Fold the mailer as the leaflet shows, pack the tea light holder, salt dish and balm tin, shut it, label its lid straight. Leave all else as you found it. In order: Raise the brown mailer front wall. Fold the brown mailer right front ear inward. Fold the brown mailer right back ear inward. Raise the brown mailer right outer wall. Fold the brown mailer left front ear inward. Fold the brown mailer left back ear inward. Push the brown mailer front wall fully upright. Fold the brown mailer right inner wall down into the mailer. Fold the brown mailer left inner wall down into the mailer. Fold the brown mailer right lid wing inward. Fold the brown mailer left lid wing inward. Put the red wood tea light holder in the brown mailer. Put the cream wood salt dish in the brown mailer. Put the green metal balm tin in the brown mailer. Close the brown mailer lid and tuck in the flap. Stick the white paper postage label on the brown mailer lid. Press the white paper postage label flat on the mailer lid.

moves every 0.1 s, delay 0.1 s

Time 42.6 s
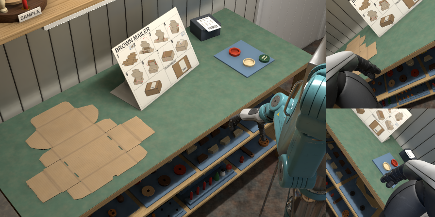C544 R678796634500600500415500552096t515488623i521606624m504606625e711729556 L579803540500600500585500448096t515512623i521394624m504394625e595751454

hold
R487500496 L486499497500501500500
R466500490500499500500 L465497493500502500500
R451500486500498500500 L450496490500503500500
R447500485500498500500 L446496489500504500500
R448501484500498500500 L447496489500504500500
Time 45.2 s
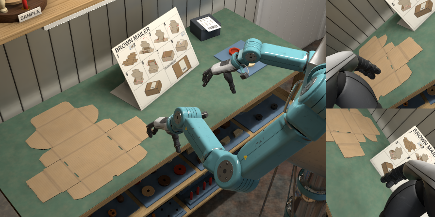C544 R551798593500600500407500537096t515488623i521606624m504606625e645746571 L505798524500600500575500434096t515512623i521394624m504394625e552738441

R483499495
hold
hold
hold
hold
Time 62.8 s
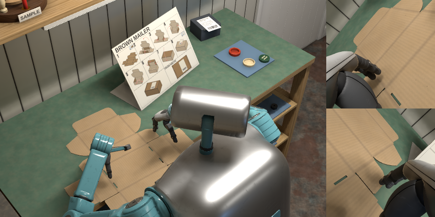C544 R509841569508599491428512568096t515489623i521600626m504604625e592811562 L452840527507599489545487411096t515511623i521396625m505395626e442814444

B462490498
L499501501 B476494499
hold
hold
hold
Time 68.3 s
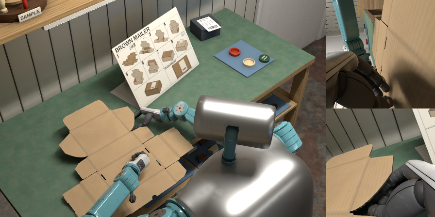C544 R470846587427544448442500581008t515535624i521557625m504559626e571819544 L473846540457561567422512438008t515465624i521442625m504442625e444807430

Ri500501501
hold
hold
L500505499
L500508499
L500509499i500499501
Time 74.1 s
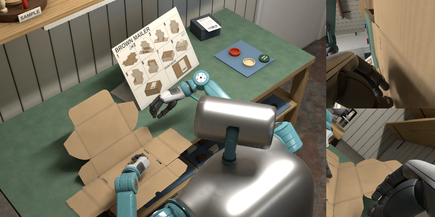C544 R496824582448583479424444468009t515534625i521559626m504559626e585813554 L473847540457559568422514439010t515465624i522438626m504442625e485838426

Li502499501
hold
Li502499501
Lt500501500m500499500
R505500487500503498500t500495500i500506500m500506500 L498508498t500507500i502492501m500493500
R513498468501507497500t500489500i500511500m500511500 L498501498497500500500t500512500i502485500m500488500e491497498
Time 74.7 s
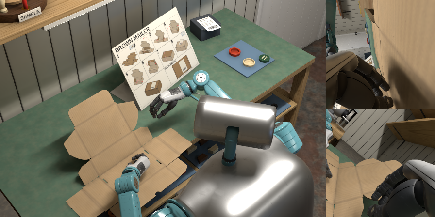C544 R497824580449584480422445469012t515533625i521560626m504560626e587815553 L473847539457560568422514438013t515466624i522438626m504440625e486838426

R517498455501509496500t500485500i500516500m500515500 L498495498497500499500t500516500i502478499m500486500e486496500
R517499451501509496500t500483499i500516500m500514500 L499490498496499498500t500518500i502475498m500485500e486495503
R514504451500511498500m500511500 L496490497492498495500i499487498m500487500e482492508
R511509451500512501500 L493494496486496490500i498499500e474488512
R508514450500513503500t500498500 L492497496483495488500i498505501e475486517
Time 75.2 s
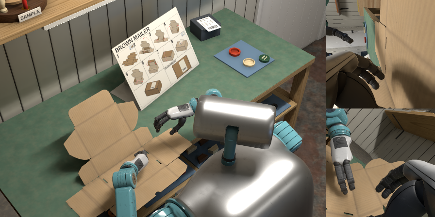C544 R506825556450586491415449484051t515514624i521580626m504579626e607826539 L472844538461571558426513434057t515488624i522413625m504419625e477834429

R506516450500513504500 L491498496482495487500e483487520
R505517450499513504500 L492498496482495487500e487487522
R504518451499513504500 L492499496482495487500e481484520
R504518452500514503500 L491499496482495487500e480482519
R504519452500514503500 L490499495482495487500
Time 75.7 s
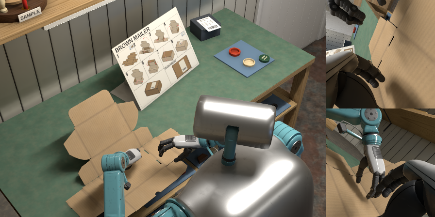C544 R509834531444582504418443506052t515513624i521580626m504580626e617837507 L468844534477593528435506425056t515489624i521418626m504417625e467827439

R500525461501512504500e513497432 L491499496482495487500
R495534473502509506500e514492456 L492500496482496487500e485480518
R493532484501506506500e510494476 L493503497485496489500e485482514
R495523492501503504500e504497489 L493506497488496492500
R497511497 L496508499493498495500
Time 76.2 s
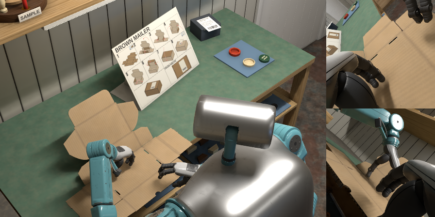C544 R507847518438577514425436517052t515513624i521580626m504580626e622835484 L464845531497600499441497419056t515489624i521418626m504417625e461818447

R499505500 L499511500
L500510500
hold
hold
hold
R500500500
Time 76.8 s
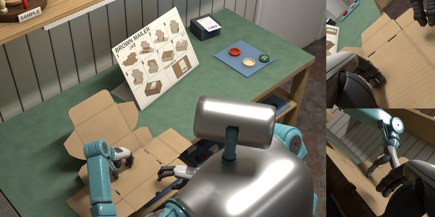C544 R507848518438577514425436517052t515513624i521580626m504580626e622835485 L464847531499600498442498419055t515489624i521419625m504418625e461818448

hold
R499500501 Li499498500
hold
Lm501498501
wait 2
L499507499i500498500
L500510499
L500513498
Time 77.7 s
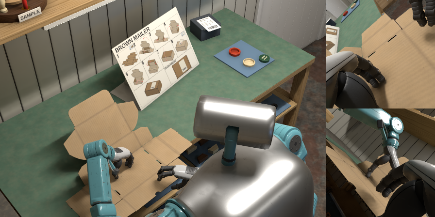C544 R507848518438577514425436517052t515513624i521580626m504580626e622835485 L464847531499600499442499419055t515489624i521419625m504419625e461818447

L499514497i500497500
L499515497m500497501
L499516496m500497501
hold
Li499497501
hold
Lt501501500m500497502
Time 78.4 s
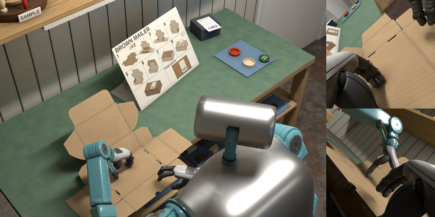C544 R507848518438577514425436517052t515513624i521580626m504580626e622835485 L464847531499600500442500419055t515488624i521418625m504418625e461819447

Lt501502500i500497501
R494500507
R486500514499500501500 L500517497
R486489515e486507517
R491475509e490505518
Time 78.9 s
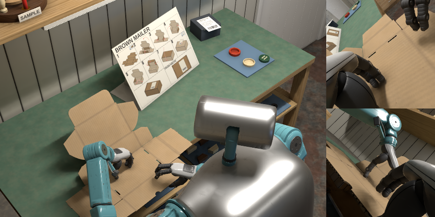C544 R503847521437576514425436517054t516512624i521580626m504580626e618837489 L464847531500600501442501419055t515488624i521418626m504418625e461819447

R492466509e489505521
R489465513t498504500e481506522
R484469518t498506500e476506530
R479475523e473504537 Lt501502500
R476485527t497508500 Lt502502501
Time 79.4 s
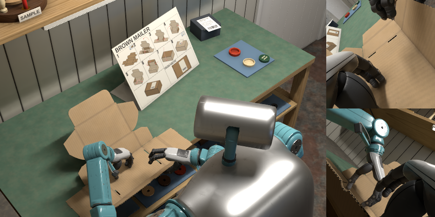C544 R496831528437576514426436517057t517508625i521580626m504580626e608840502 L464847531500600501442500419056t515488624i521418626m504418625e461819447

R474493529t497509500
R476501526t497510500 Lt502502501m500496501
R479506522t496510499
hold
R500501501t497507499 Lt502503500
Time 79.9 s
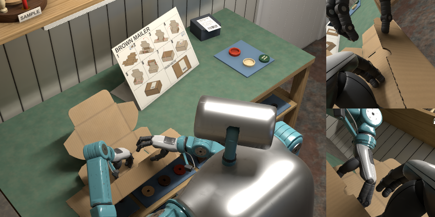C544 R486831539437576514426436517050t515516624i521580626m504580626e598839513 L464847531499600500442500419055t515488625i521418626m504418625e461819447

R512497487 Li501496500
R522497477t498502500
R528503470t499499500
R530509467t500497500 Lt501504500
R522509476t501496500
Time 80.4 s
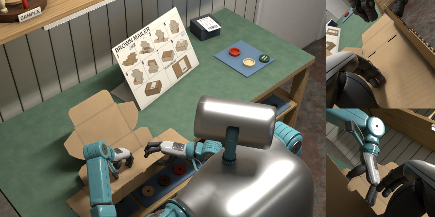C544 R498831526437576514426435517047t513518624i521580626m504580626e610840501 L464847531499600500442500419056t515488625i521418625m504418625e461819447

R509505490t502496501
R501502499t502496501
Rt501498500
hold
hold
Lm499496501
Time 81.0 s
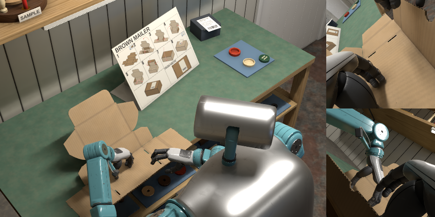C544 R501832524437576514426435517051t515514624i521580626m504580626e613839499 L464847531499600500442500419056t515488625i521418625m504418625e461819447

R498502502 Lt501504499
hold
hold
Lm499496502
Lt500500501
R502500502501498499500t500504500i500496500m500496500
